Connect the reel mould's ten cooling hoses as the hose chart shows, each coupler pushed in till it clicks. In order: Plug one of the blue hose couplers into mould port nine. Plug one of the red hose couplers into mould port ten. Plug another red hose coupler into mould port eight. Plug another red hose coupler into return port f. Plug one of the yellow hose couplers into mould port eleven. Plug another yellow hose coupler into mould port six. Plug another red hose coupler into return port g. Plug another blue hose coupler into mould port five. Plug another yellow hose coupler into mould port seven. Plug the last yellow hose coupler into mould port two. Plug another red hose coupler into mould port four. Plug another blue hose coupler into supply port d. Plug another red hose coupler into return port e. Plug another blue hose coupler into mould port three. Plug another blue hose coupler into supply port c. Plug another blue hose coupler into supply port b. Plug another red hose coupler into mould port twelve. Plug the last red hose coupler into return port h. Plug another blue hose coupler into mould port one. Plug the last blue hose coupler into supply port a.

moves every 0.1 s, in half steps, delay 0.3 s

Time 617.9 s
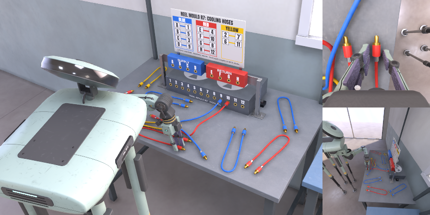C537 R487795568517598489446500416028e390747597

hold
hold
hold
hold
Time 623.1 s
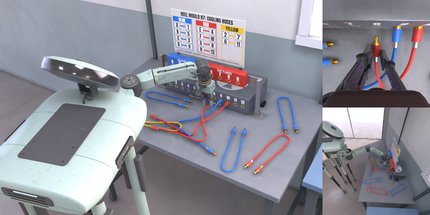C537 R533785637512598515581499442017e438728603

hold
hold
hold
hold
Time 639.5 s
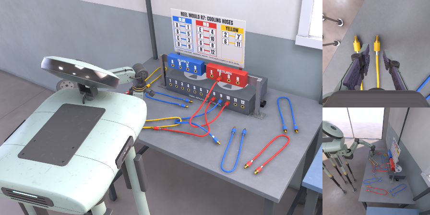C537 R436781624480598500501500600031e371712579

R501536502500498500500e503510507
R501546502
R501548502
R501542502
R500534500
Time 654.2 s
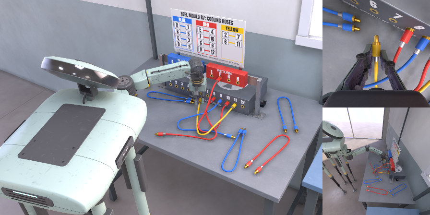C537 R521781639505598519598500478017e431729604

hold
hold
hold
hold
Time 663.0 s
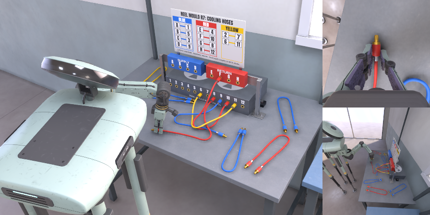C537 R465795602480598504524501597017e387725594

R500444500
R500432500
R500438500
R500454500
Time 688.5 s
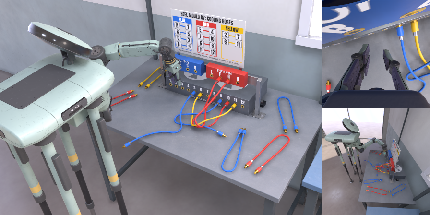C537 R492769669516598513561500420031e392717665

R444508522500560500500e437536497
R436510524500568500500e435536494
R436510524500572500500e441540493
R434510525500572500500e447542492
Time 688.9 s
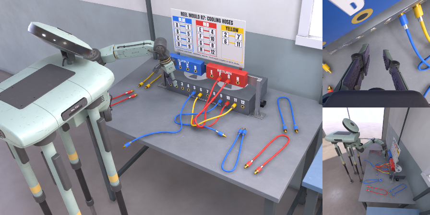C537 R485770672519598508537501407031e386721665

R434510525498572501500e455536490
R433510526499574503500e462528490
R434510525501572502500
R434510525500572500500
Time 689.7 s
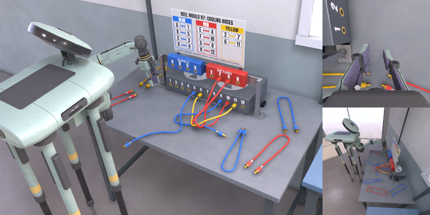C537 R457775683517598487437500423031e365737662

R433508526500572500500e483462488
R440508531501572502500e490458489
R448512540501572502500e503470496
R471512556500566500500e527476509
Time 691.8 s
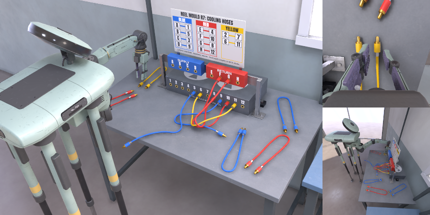C537 R437785718489598482415500553031e379730666

R500518500
hold
hold
R500500500500498500470
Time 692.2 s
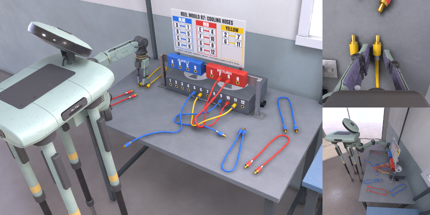C537 R437794718490598483415500552031e378735666

Re499490498
R500500500500500500500
hold
hold
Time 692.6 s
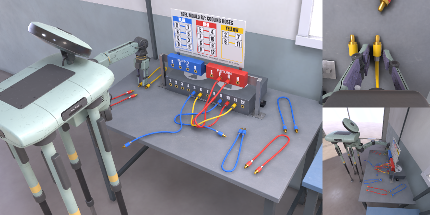C537 R437795718490598482414501551028e378736666

hold
hold
hold
hold
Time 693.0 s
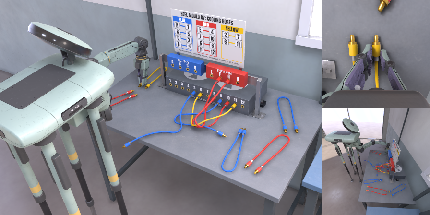C537 R437795718490598483414500551017e378734666

hold
R500492500
R500474500
R498452501
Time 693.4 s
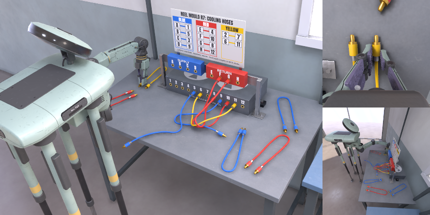C537 R437795718490598483414500551017e378734666

R498434501
R500432500
R502446499e507470497
R502466499
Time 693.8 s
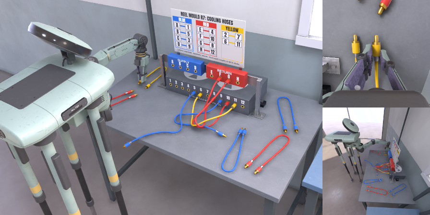C537 R437788718490598483414501551017e378732666

R500484500
hold
hold
hold
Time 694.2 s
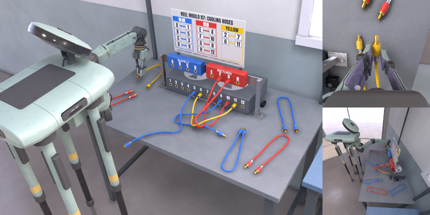C537 R437778718490598483414500551017e379726665

hold
R504482489500488500500
R507458479500472500500
R509430464500454500500e482460486
R512410452500440500500
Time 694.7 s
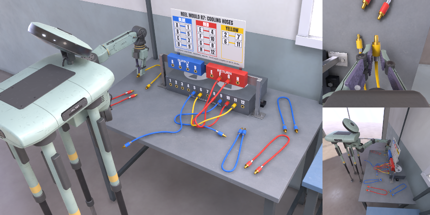C537 R437777718490598483414500551017e380726665

R515400444500436500500
R516398437500432500500e471444472
R520412426498430501500e467442467
R525430417498430501500e462446463
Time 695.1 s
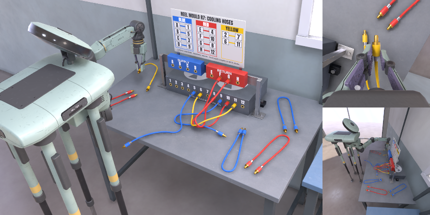C537 R439764711496598481403500522017e376719663

R532456405500430500500e459454462
R537478393499432498500e457482472
R542492389497434499500e465510488
R542498389497436499500e475522499
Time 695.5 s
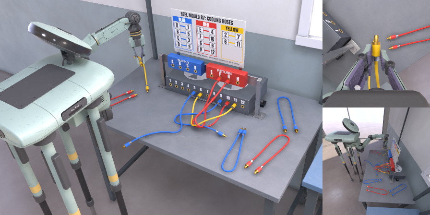C537 R443745695505598482404500471017e369707656

R544500388497436499500e483512497
R546500387499438498500e495504498
R546500387497438499500e511506508
R546500387497438499500e528514522
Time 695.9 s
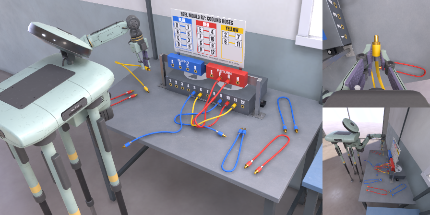C537 R451742672513598487430500429017e361706652

R548500392497440499500e546508527
R555500398499438498500e565492524
R573500421500434500500e593480526
R590500448498430501500e618484528
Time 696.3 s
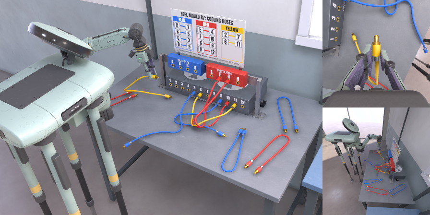C537 R461742647518598494469500405017e363707653

R606502480497430499500e636500528
R614506507499430498500e637512523
R612522520501430497500e624508509
R604542519502432499500e614514501
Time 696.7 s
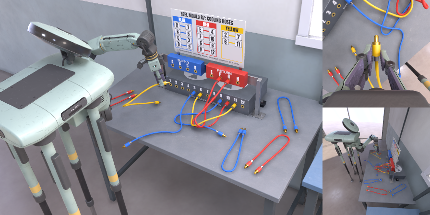C537 R476742630519598503517500402017e382704659

R591568514502440499500e598532501
R578590509501452497500
R563602507501470497500
R554602507501486497500
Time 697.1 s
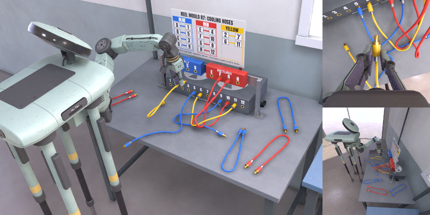C537 R499747632515598512563500423017e410706661

R549602514e539544503
R543594519e530542503
R529572524e520538504
R518552524e511530504
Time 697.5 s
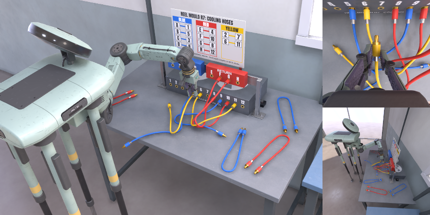C537 R514767633512598516580500441017e425715661

R509526518500500500500
R503510507
hold
hold
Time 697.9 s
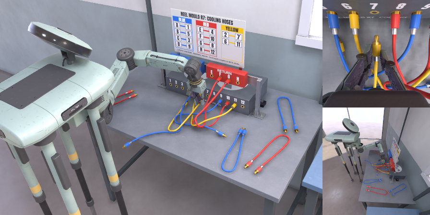C537 R521783638512598516581500441017e430723661

R506498513
R512498525500498500500
R517498530
R516500528502498499500
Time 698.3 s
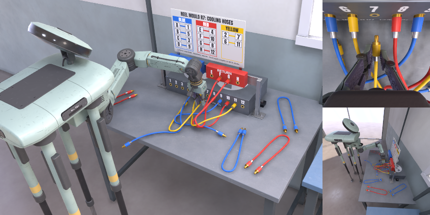C537 R522785638512598516581500441017e430724662

R514500524
R514500520
R514498520501500497500
R515498522503500496500e504496498
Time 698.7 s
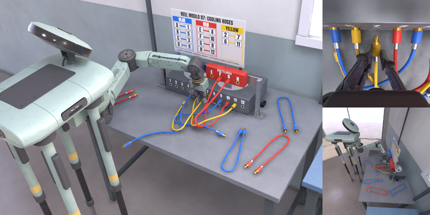C537 R525785644511598516581500442017e432725661

R517498525505500497500e509494496
R518498529507500497500e507496497
R517498527e502500499
Re500500500
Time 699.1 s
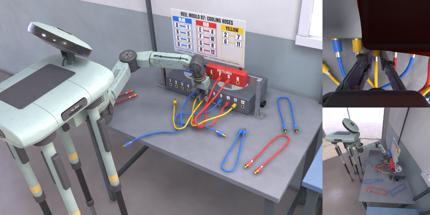C537 R528785648512598516581500442017e433725661

hold
hold
R504498509503498496500
R499500503499498498513
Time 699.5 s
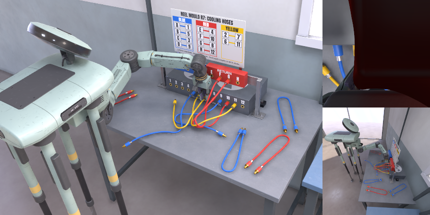C537 R529785649511598517581501441017e434725660

R498500501
hold
hold
R499496498
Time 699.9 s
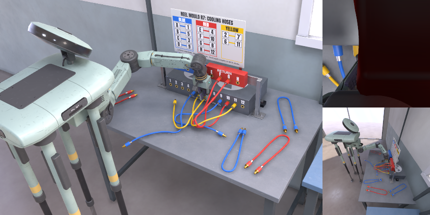C537 R529785649511598516582500442020e434726661

R498476496
R489458492e492472497
R461458470500494500500e472466502
R430468447500488500500e455470508
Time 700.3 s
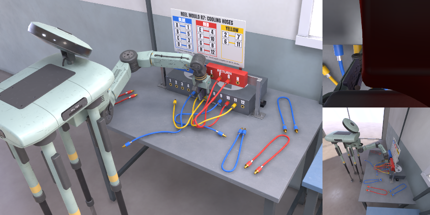C537 R528784649512598517582500442030e433726661

R412484433500486500500e445476511
R403496427498484501500e444478509
R399502424498484501500e447478505
R402502425499484503500
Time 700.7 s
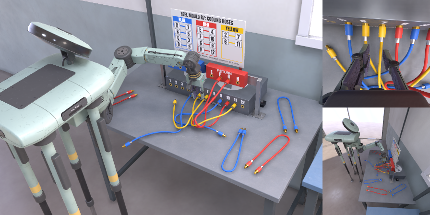C537 R518776641512598518585499447030e428719661

R396500428499482503500
R398500445499478503500
R416502501498474501500e433490503
R440502560498470501500
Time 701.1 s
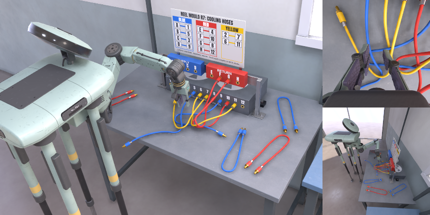C537 R497776625510598519590499457030e416715663

R477500600498472501500
R508500614499480503500
R521502618501484502500e484514503
R522508609500486500500e492510502
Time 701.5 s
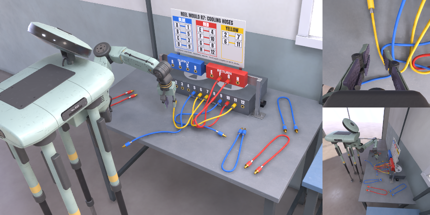C537 R481776630506598520597499476030e402713664

R514522575500490500500
R507534537
R503526512
R504508503502500499500
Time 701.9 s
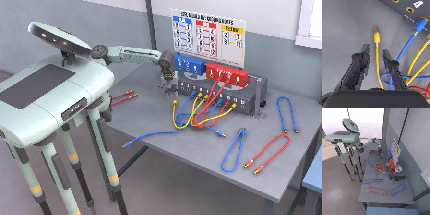C537 R485777654503598520599500488030e396716665

hold
hold
R500520500
R501538502
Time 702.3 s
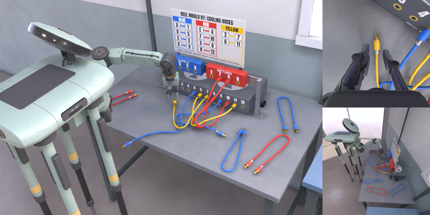C537 R486781656503598520599500489030e396719666

R503548501
R503548501e509520505
R502544499e506516504
R500534500e505512502
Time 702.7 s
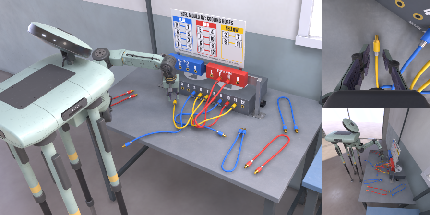C537 R486786657503598520599500488030e397722666

R498518501
hold
hold
R500502500500500500471
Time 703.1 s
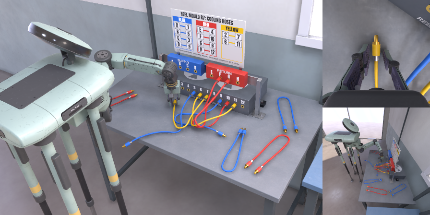C537 R486795657502598520599500488030e398725667

hold
hold
hold
hold
hold
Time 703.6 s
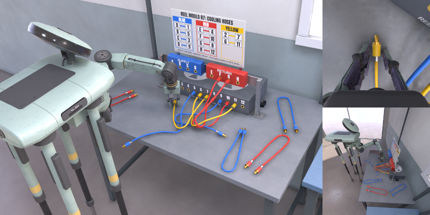C537 R486795657502598520599500488027e398726667

hold
hold
hold
hold
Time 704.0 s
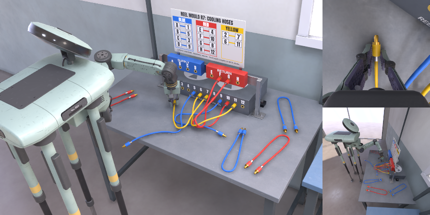C537 R486795657503598520599500488017e398726667

R500498500
R500482500
R500464500
R501442502
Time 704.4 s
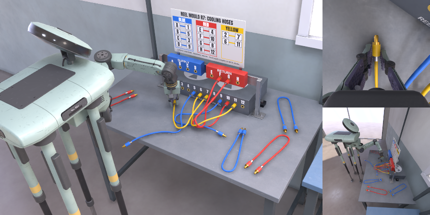C537 R486795657503598520599500488017e398726667

R501432502
R500438500e498466492
R499454498
R500476500
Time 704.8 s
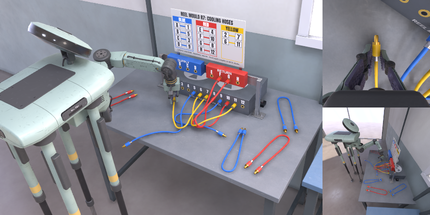C537 R486788657503598520599500488017e397723667

hold
hold
hold
R495494507500512500500
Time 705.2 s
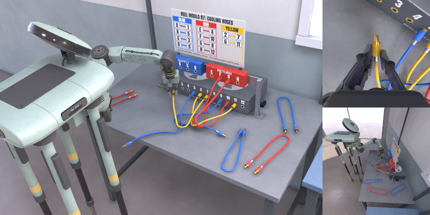C537 R486778657503598520599500488017e396718666

R486490518500528500500
R476492534498544501500
R470498548498556501500e441520497
R476514556500554500500
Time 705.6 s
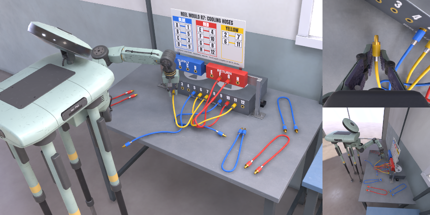C537 R486777657503598520599500485017e396718666

R485528556503544501500
R500540542503526501500
R509538529
R509524514
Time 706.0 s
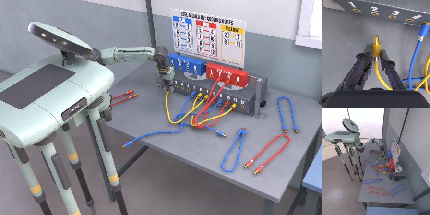C537 R480777667510598517587500451017e384722665

R504506505500500500500
R500500500
hold
hold
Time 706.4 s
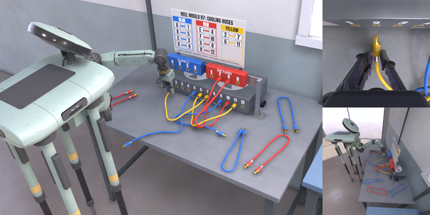C537 R481785673512598517581501441017e384728667

hold
R507500510
R513500518499502498500
R514500520
R513500518
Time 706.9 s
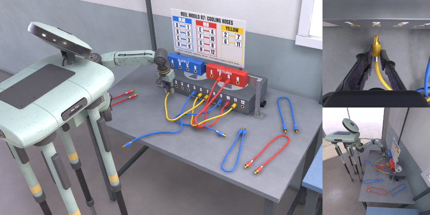C537 R481785673512598517581500441017e384728667

R513500518504500498500e512496501
R515500522e509492500
R517498525505500496500
R517498527506500495500
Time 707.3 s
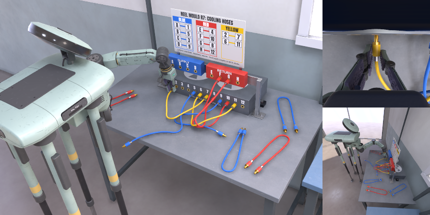C537 R484785677512598516580499441017e386729667

R519498526
hold
hold
hold
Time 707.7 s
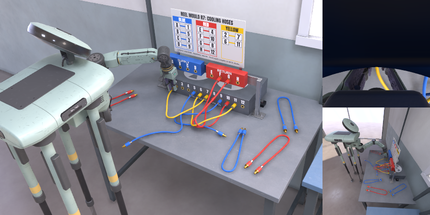C537 R485785679512598516581500441017e388729667

R506498508503500496500
R500498500501500497513
R499498498
hold
